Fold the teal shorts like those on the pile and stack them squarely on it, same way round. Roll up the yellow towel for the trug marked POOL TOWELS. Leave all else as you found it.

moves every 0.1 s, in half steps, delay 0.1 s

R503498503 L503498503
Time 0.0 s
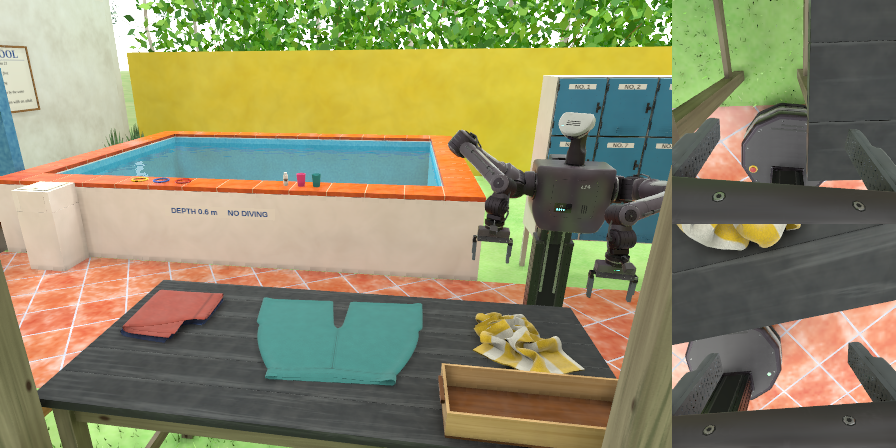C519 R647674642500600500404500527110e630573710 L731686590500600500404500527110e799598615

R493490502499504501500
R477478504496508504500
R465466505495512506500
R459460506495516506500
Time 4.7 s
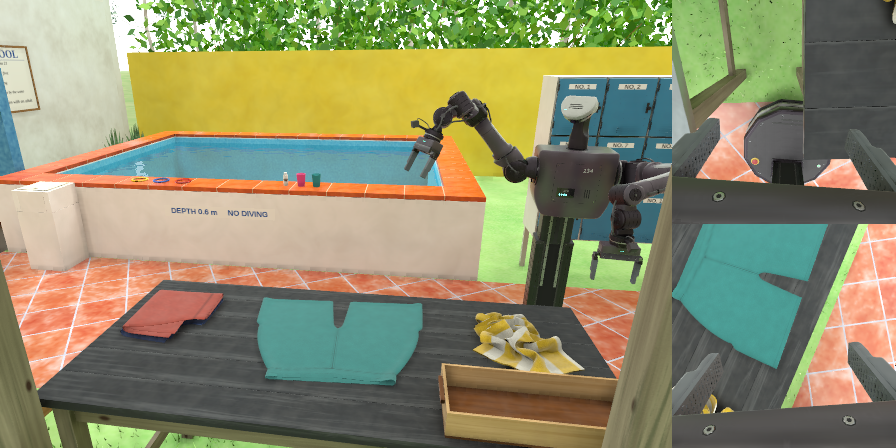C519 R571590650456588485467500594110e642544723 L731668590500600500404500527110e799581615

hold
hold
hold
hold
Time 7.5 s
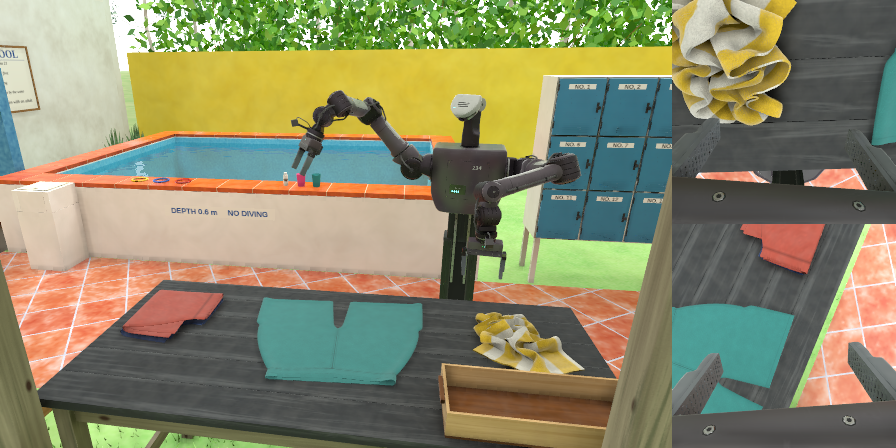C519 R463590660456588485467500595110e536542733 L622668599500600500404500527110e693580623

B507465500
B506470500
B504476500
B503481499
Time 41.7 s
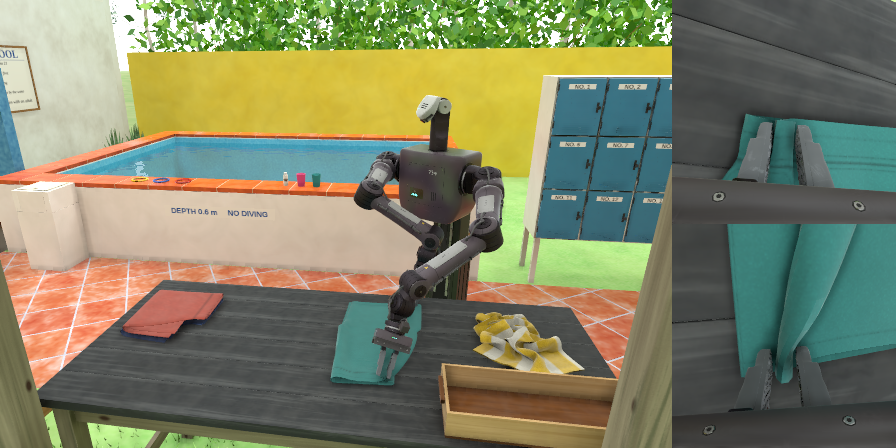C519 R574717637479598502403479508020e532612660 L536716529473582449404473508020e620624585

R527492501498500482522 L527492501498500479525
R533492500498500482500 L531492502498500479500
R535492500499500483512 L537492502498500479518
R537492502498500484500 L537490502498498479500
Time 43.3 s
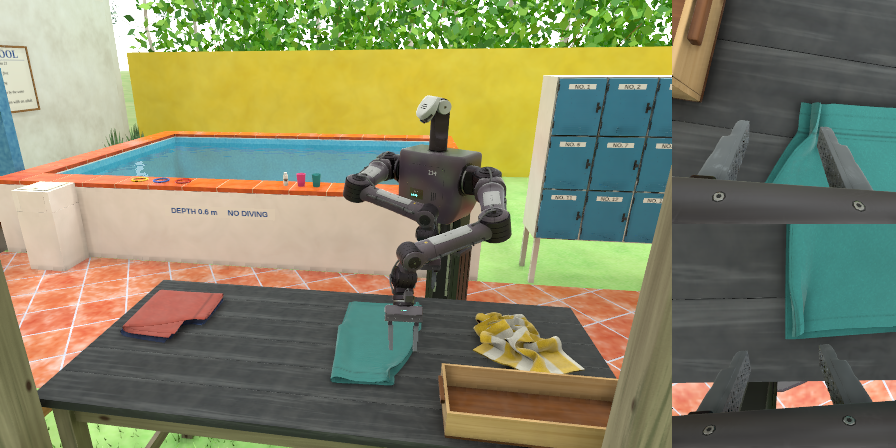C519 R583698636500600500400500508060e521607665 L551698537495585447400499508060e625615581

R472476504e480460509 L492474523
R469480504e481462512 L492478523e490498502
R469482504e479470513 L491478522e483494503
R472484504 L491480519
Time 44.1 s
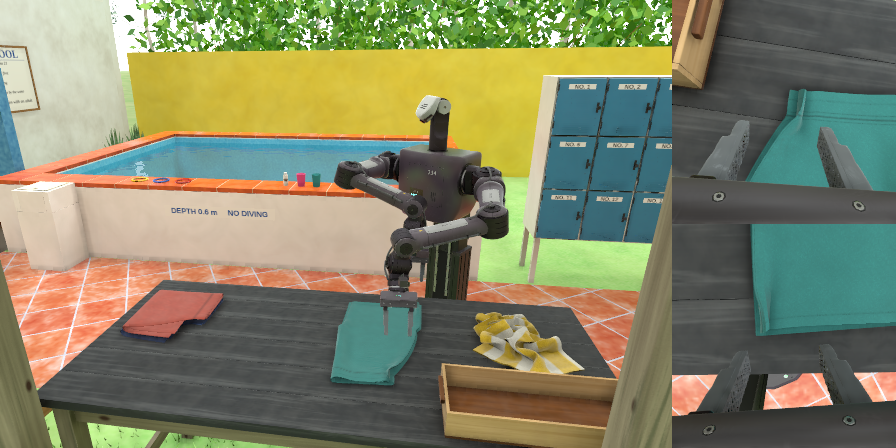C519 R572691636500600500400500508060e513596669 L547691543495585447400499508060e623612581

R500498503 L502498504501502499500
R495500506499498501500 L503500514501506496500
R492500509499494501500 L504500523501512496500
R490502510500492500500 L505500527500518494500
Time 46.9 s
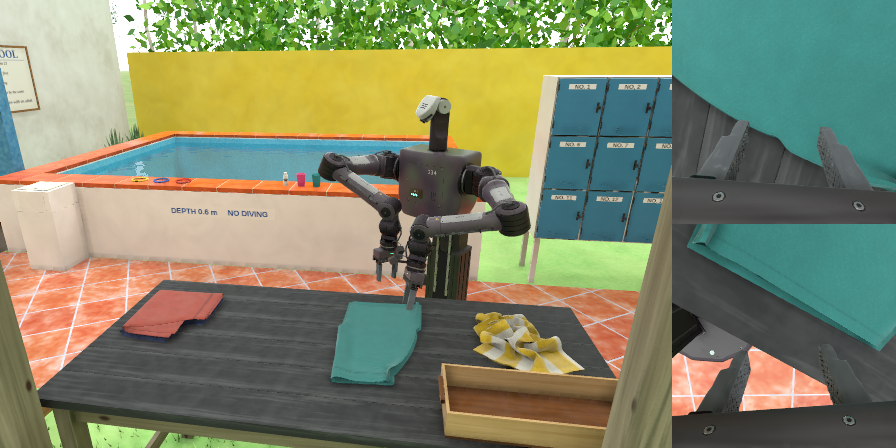C519 R549698652496600497413495451060e497591686 L563698600481596480499520598060e637609579

R484504515500486500500 L514504546501532490500
R484504515500488500500 L514504546503532491500
R484504515499488501500 L513504545504530490500
R485504513499488501500 L513504542503528491500
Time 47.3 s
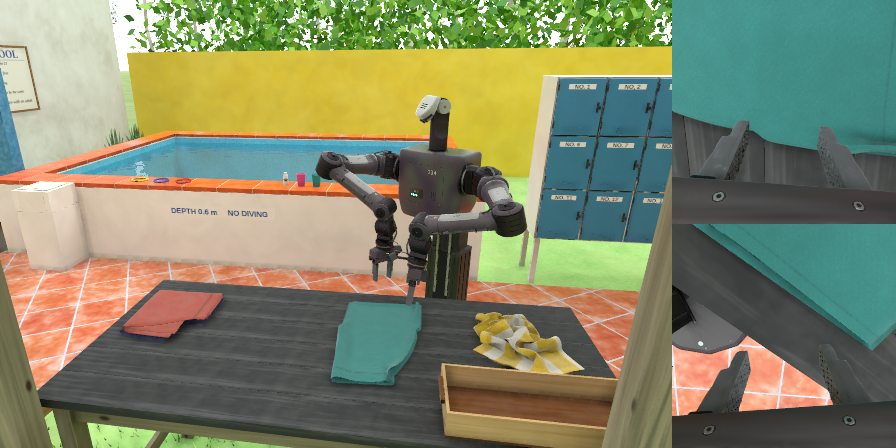C519 R545699655496600496419495442060e495590689 L566699610485598486524518595060e634609579

R485504513499488501500 L513502542503528491500e475486501
R485502513499488501500 L514502541503528491500e470480502
R486502512501488501500 L513502536501526490500e472488501
R486502512501490501500 L513504536503524491500e475494504
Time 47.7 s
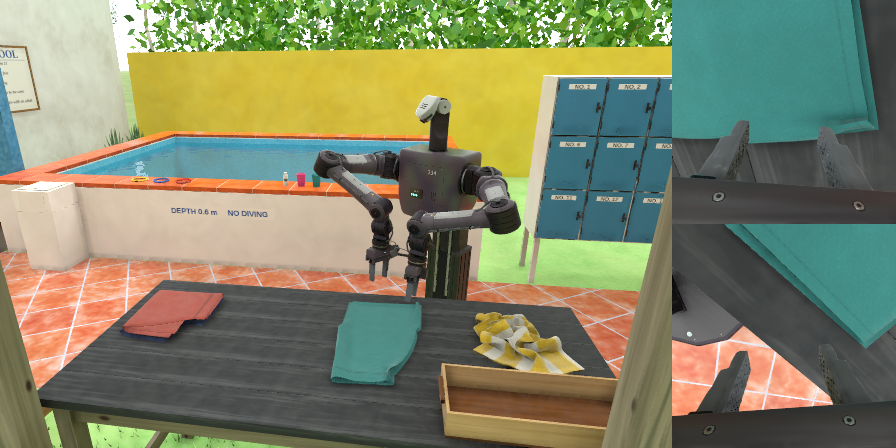C519 R542700658496600495424494435060e493590693 L569700618489599490545514588060e629607579

R488502510499492501500 L512504534501524493500e472486504
R489504509499492501500 L511502532501522493500e469482504
R490502510500492500500 L509500528501520493500e472484504
R492502509500492500500 L509502525501518496500
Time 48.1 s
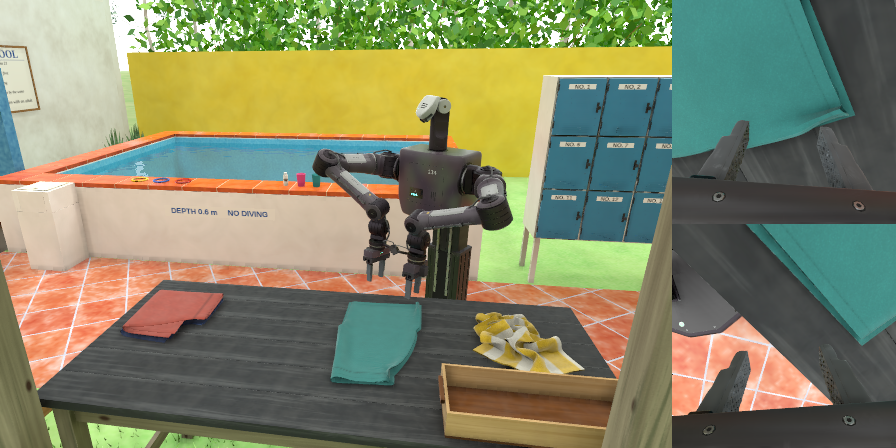C519 R539701660495600495429493430060e491589695 L571700625493600493561510579060e623604580

R493502507500492500500 L509502522501514496500
R496500504 L506500514501508496500
hold
hold
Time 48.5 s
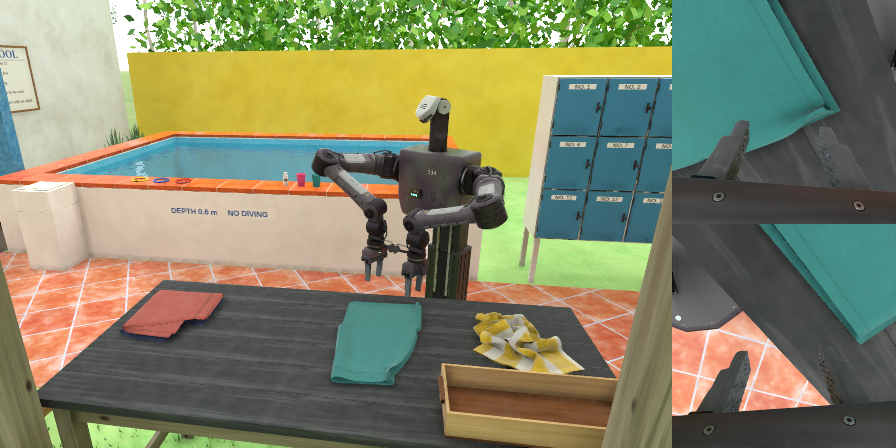C519 R537701661496600495432493427060e490589698 L572701629496600495568507573060e619604581

hold
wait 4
B500498503
B501493512
R501498501 B503485524
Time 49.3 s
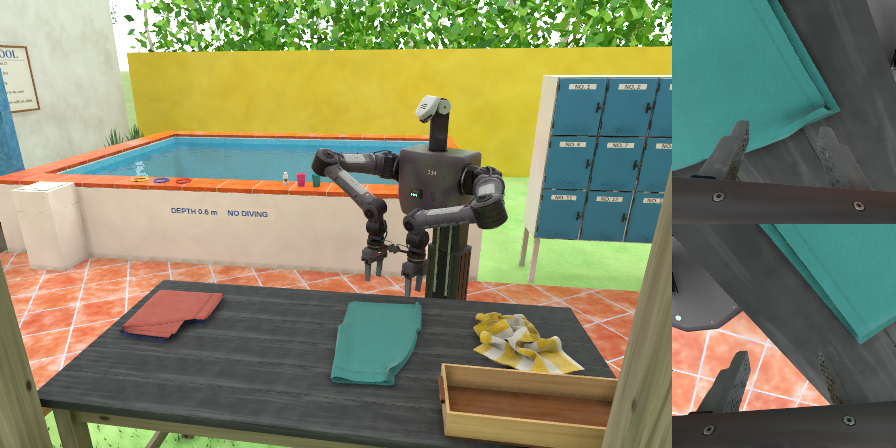C519 R538701661496600495432493427060e490589698 L572701629496600495568507573060e619604581

B505477536
R497500503 B507470547
B509465557
B510460565
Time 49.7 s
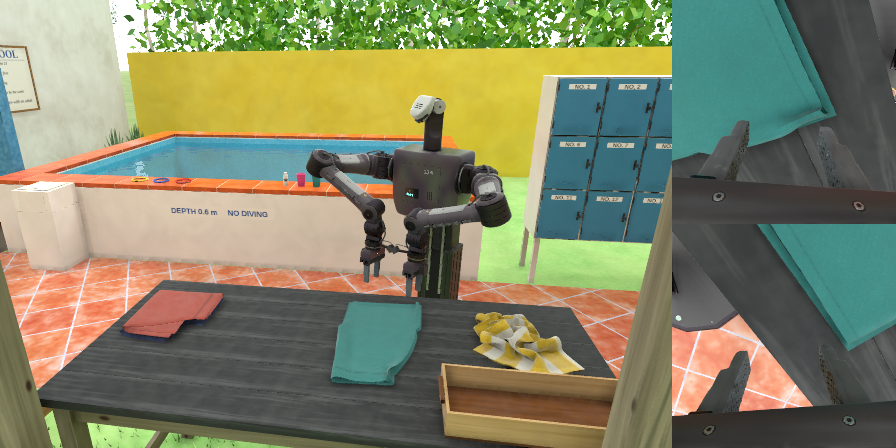C519 R535701658496600495440493420060e483589690 L573701630496600494560507580060e624604588

B510457570
B511456573
B512455574
B512455573
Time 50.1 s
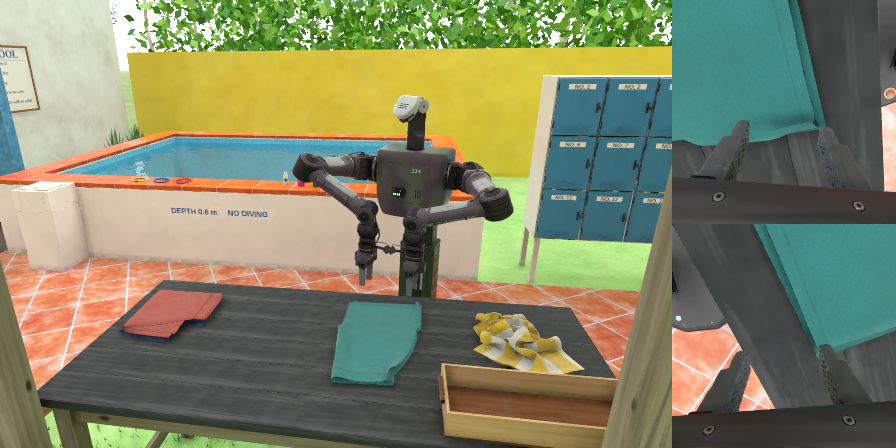C519 R529701652497600494459493409060e472589672 L572701632498600494541507591060e631604602

B511457570
B509461564
B508466557
B507471548
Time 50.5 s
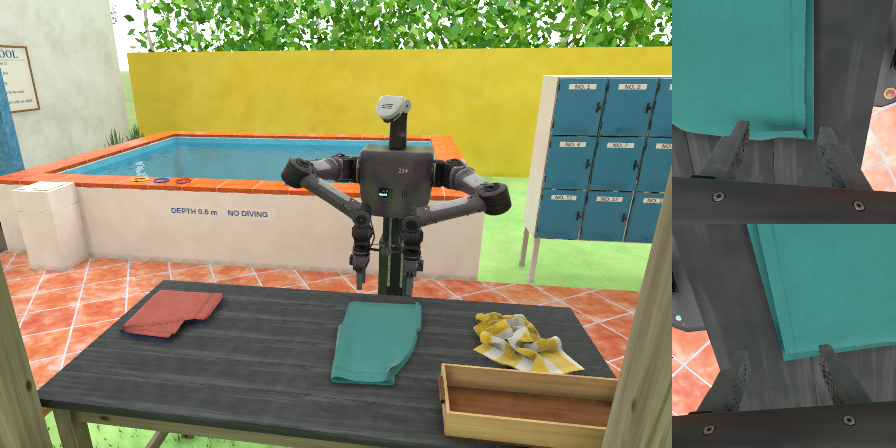C519 R524701644499600493479493402060e465589651 L570701634499600493521507598060e635604617

B505477537
B503485525
B501493512
hold
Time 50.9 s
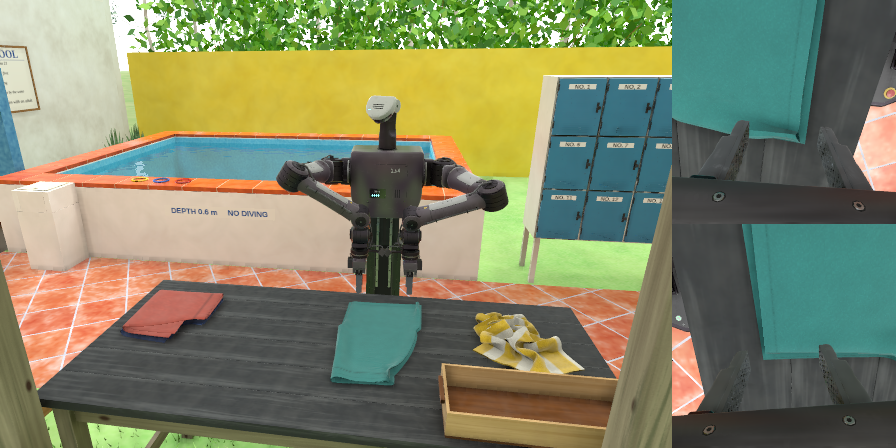C519 R522701639500600493491493401060e463589640 L570701635500600493509507599060e636604626

hold
hold
hold
hold
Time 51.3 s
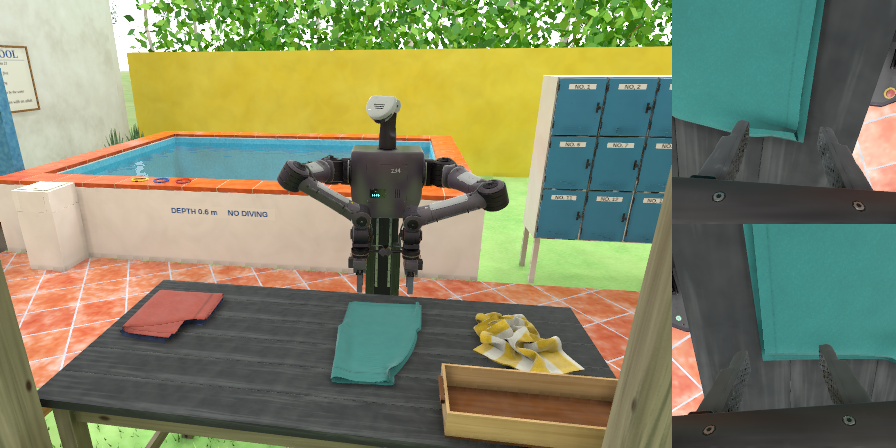C519 R523701639500600493491493401060e463589639 L570701635500600493509507599060e636604627

R499508501 L499508501
R500518503 L500518503
R501526501 L500526503
R501528501 L501530501
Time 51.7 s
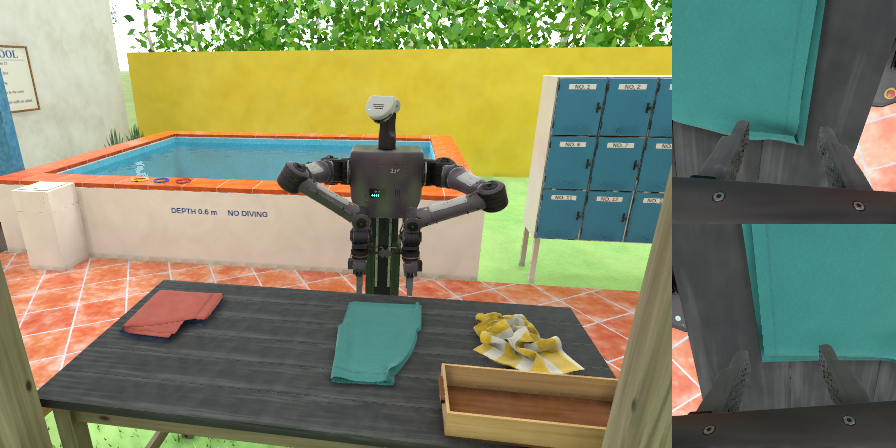C519 R523703639500600493491493401060e463591639 L570703635500600493509507599060e636605627

R501532501 L500532503
R500534500 L500532503
R500536503 L500534503
R500534503e492544503 L501534501501500501500
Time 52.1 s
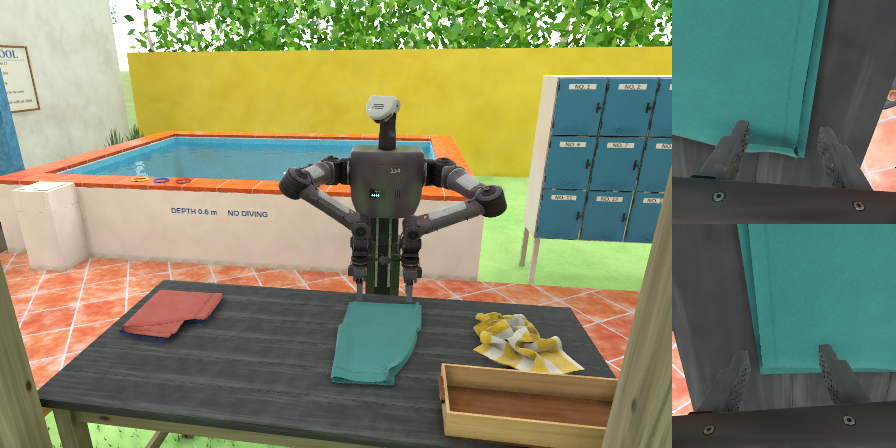C519 R523710639500600493491493401060e465596638 L570710635500600493509507599060e635609627

R500532500500500500500 L500534503
R499530501 L499530501
R500526500 L499526504
R500520503e496526504 L500520503
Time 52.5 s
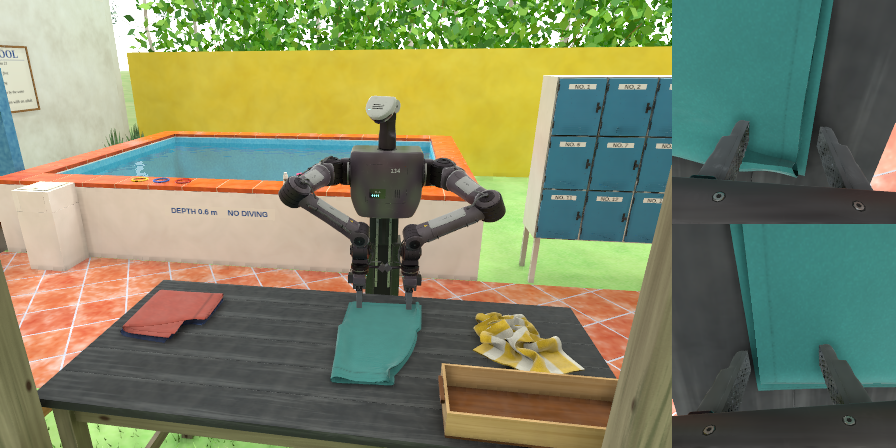C519 R523718639500600494491494401060e464604638 L570718635499600494509506599060e635614627

R501510501500500500500 L500510503
hold
hold
hold
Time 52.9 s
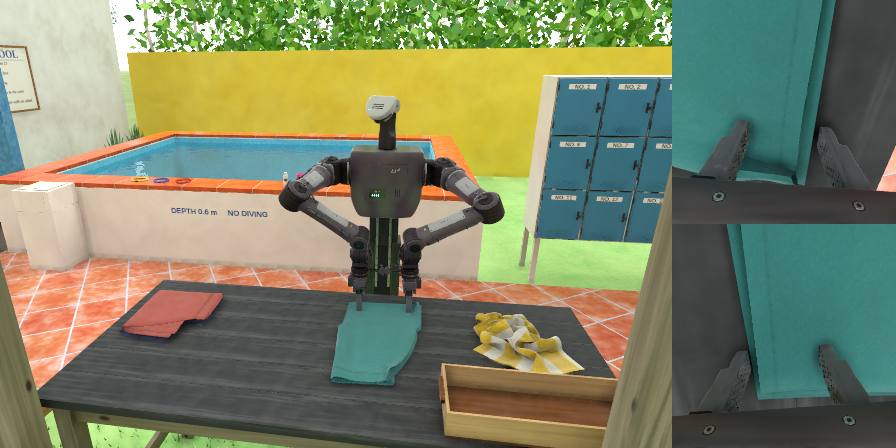C519 R523720639499600494491494401060e464607638 L570720636499600494509506599060e634615627

R500502503500498500496 L501502501501500499496
hold
hold
hold
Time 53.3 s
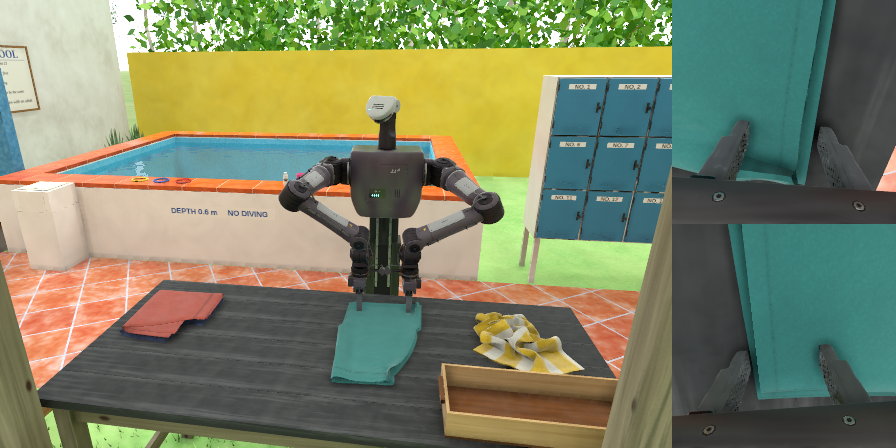C519 R523720639500600493492493401060e464607638 L570720635500600494509506599060e634615627

R499502501501500499496
L500502503
R500502503501500501500 L500502503500500500497
hold
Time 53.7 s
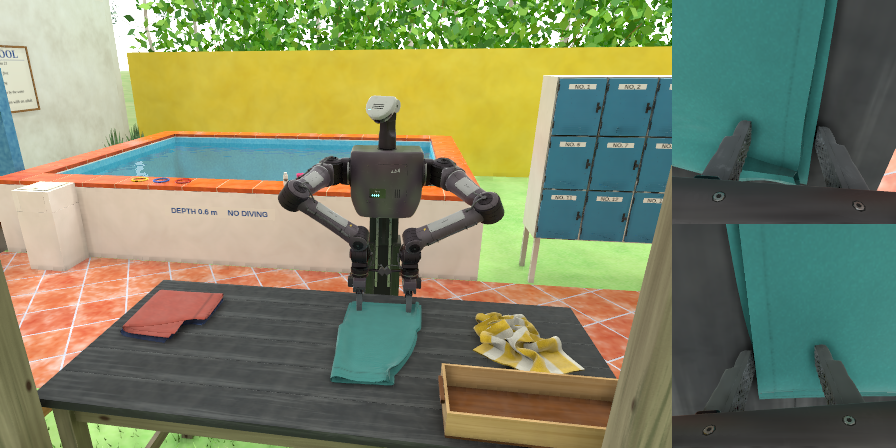C519 R523720639500600494492494401052e463607639 L570720635500600494509506599053e634615627

hold
hold
R500502503500500500496 L500502503501500499496
R500502500 L500502500
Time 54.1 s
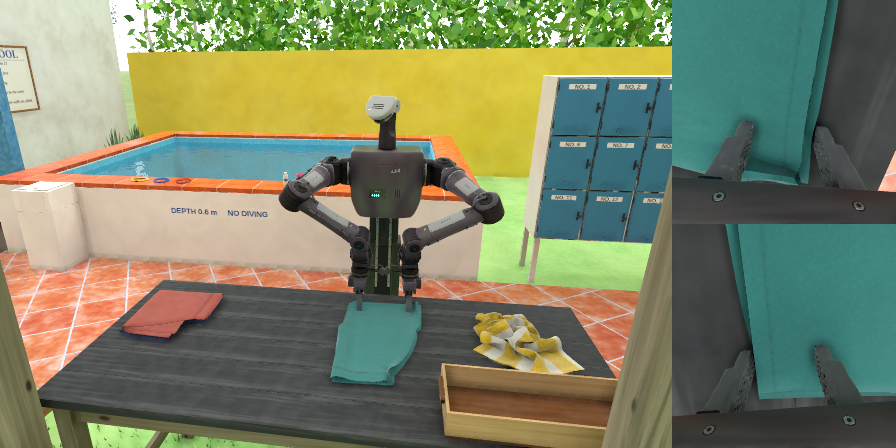C519 R523720639499600494492494401052e464607638 L570720635500600493509507599049e634615627

R499502499 L501502499500500500496
R498502496500500500500 L500502497
R500502494497500500500 L500502497499500501496
R500502494497500500496 L500502494
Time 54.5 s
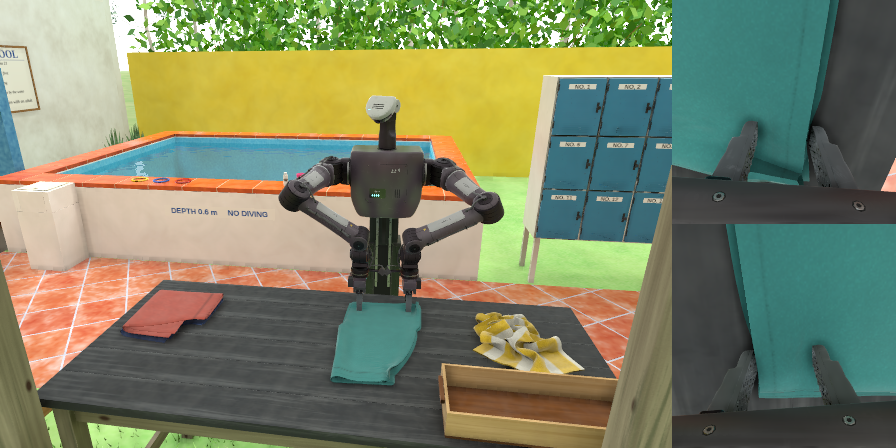C519 R523720638499600493492493401048e464607638 L570720634500600492509508599042e634615627

R498502493 L501502496499500499496e496494496
R498502493497502500496 L500502494497500500500
R498502493494502500500 L500502494497500500496
R500502494494500500496 L501502493494498500500
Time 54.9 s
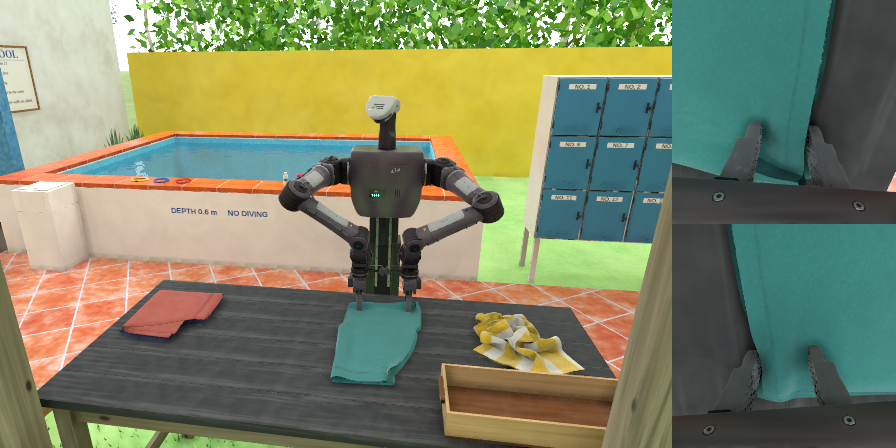C519 R523720637499600491492491401041e464607638 L570720633499600491509509599034e634615627

R500502492494500500500 L501502496494498500496
R498502490493500502496 L501502493494500500500
R498504490492500500500 L500502492494500500496
R498504490492500500496 L501504490494498500500
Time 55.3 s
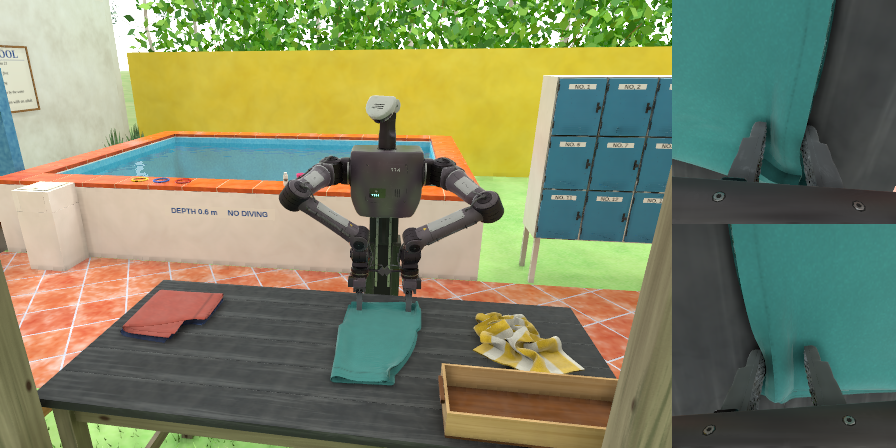C519 R523720636499599487492487401034e464607638 L570720632499599487509513599027e634615627

R498504487 L500504492494500500496
R498504487497500500496e499510504 L500504489
R498504484e493510504 L500504489497498500496
R498504493497500500496 L500504489497498500500
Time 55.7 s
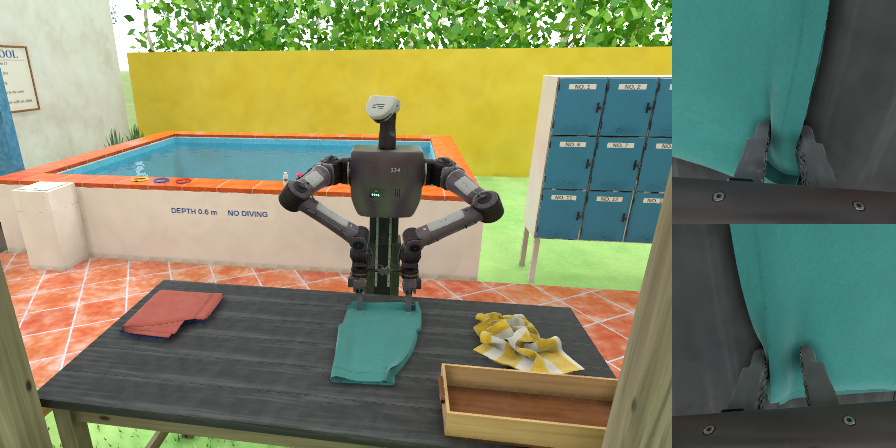C519 R523720635499599486492486401028e463607639 L569720631499599485509515599021e633615627

L500502494497500500496
R499504499497500500496
L500502500500500500496
R499504501500500500496
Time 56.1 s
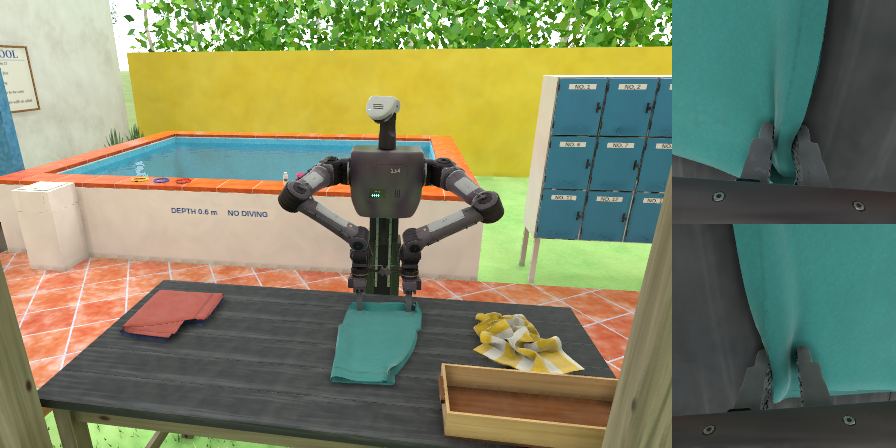C519 R523720634499599484492484402021e463608639 L569720631499599485509515598015e633615627

L501502501500498500496
R497504503501500501496
hold
R499504504501500501496
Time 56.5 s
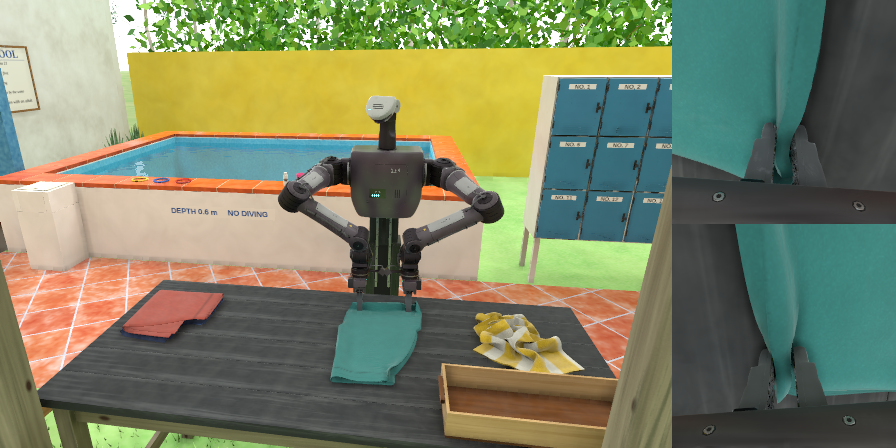C519 R523720633499599484492484402016e463608639 L569720630499599485508515599013e634615627

L501502501499500499497
R497504506501500501497 L501502501499500499497
L501504501500500500497
R497506506503500500497
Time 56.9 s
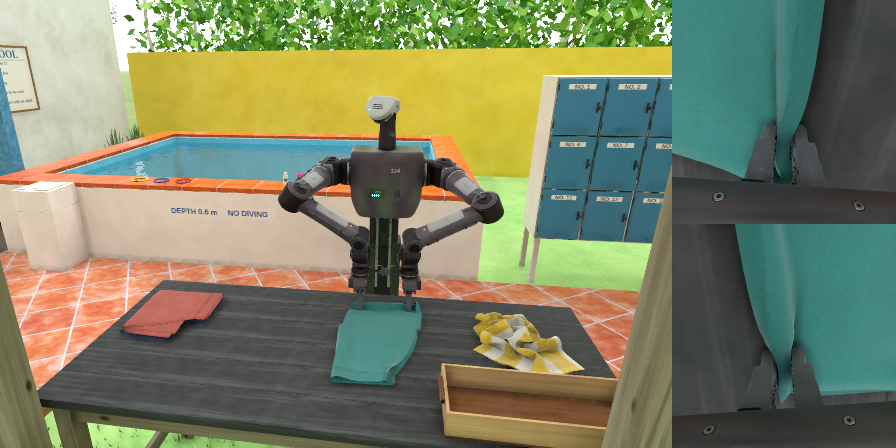C519 R523720633499599484492484402012e463608639 L569720630499599484508516598013e633615627

L501502501500500500497
R497504506501500501500 L501502501500500500497
L501504501500500500497
R497506506501500501497 L501504501500500500497
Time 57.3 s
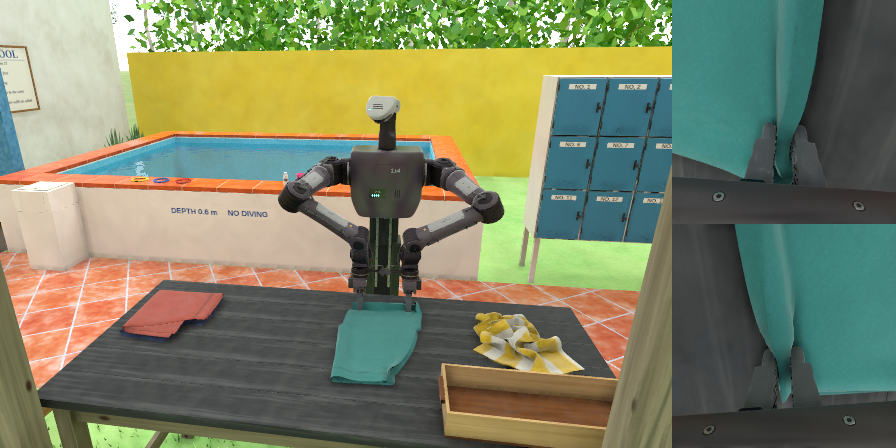C519 R523720633499599484492484402010e463608639 L569720630499599484508516598013e634615627

hold
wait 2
R496490504 L500488497
R497476500 L501474493
R498464493 L500462489501500499497
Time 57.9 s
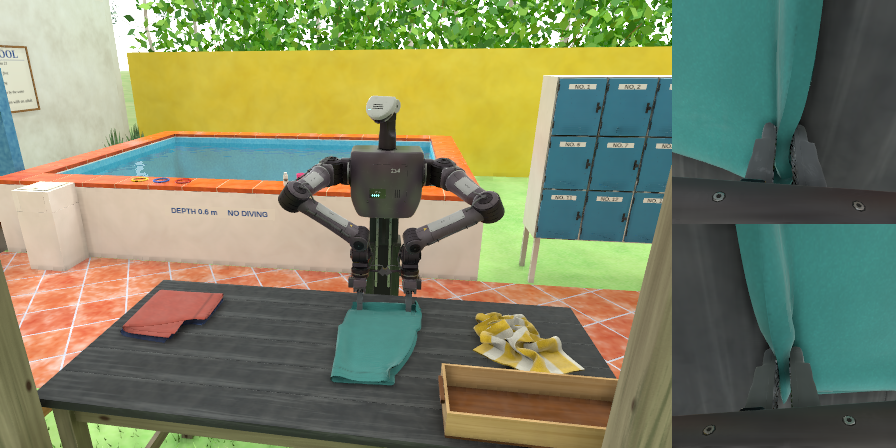C519 R523719633499599484492484402009e463607639 L569719630498599484508516598012e634614627

R497454489 L500454486
R497450483 L499452483e503466497
R499450480 L498452479
R498452476 L499452475
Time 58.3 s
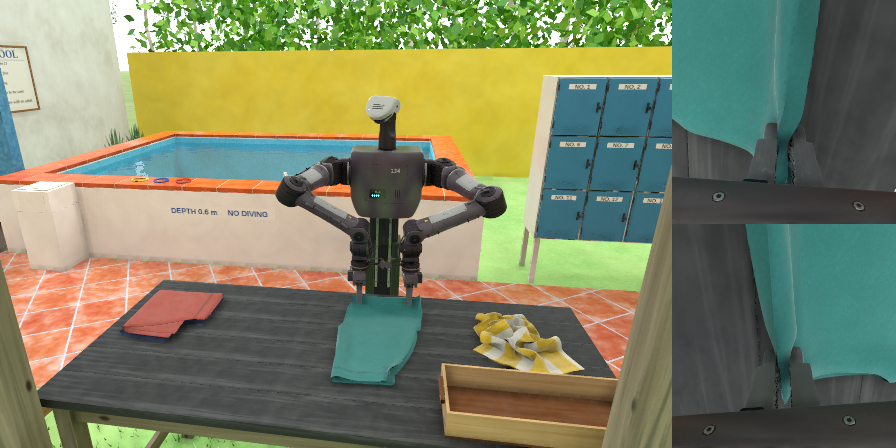C519 R522710630499599484492484402009e461602640 L569710627499599485508515599010e635608627

R496454472e493468504 L498454470
R497456468e496464504 L497454468
R497458465501500499500 L496458463
R497462462 L497462462
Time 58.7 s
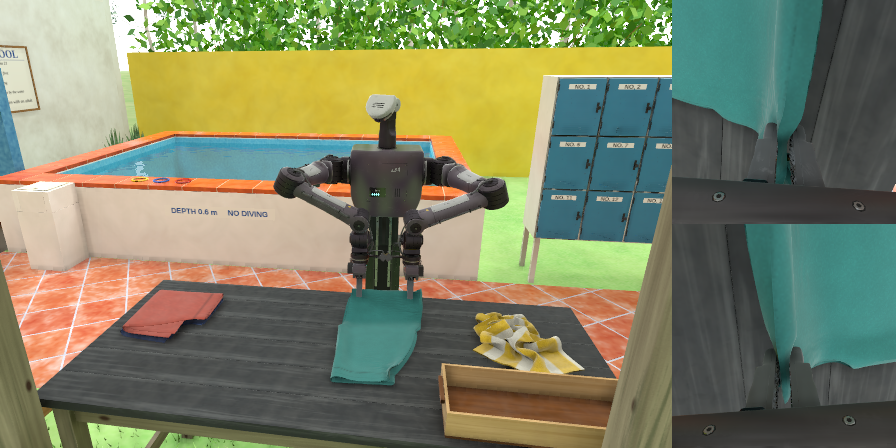C519 R522700624499599484492484402009e459594641 L568700620499599485508515599010e636602627

R496462458 L497462459
R496468461501500501500 L497468459501500499500
R497472462 L497474462
R497480465 L497478465
